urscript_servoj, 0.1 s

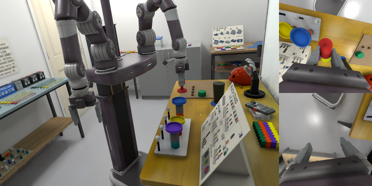R joints 66 31 8 134 -1 7 -13, 174 -445 981, 0 -1 -100, 78 62 0, 94. L joints -15 9 48 108 -4 16 39, 336 116 972, 1 2 -100, -35 94 1, 38. Torso joints 807. Base. Camera 831 -844 1364, -61 70 -37, 78 61 -13
servoj([1.1513, 0.5389, 0.1329, 2.3397, -0.0224, 0.1206, -0.2296]) # right
rq_move(0) # right
servoj([-0.2682, 0.1539, 0.8299, 1.8779, -0.0656, 0.2753, 0.6843]) # left
rq_move(151) # left
set_torso([0.807])
set_base([0.000, 0.000, 0.0000])

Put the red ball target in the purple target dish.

servoj([1.1519, 0.5311, 0.1354, 2.3382, -0.0158, 0.1290, -0.2366]) # right
servoj([-0.3971, 0.2105, 0.7510, 1.7970, -0.0008, 0.3766, 0.7510]) # left
rq_move(178) # left
set_torso([0.806])
set_base([0.000, 0.000, -0.0001])
